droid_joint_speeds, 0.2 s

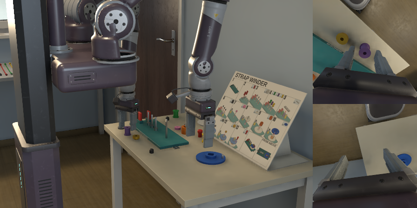R joints 17 40 32 120 -1 -11 -16, 295 -257 171, 0 0 -100, 0 100 0, 94. L joints 30 56 56 77 0 -8 -1, 282 319 28, -1 -1 -100, -49 87 0, 53. Torso joints 836. Base. Camera -325 -1292 629, 40 87 -28, 91 -42 0

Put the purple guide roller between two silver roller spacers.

[0.00, 0.00, 0.00, 0.00, 0.00, 0.00, 0.00, 0.00, 0.01, 0.22, -0.03, -0.18, -0.11, -0.02, 0.12, 0.43, 0.000, 0.000, 0.000, 0.00]
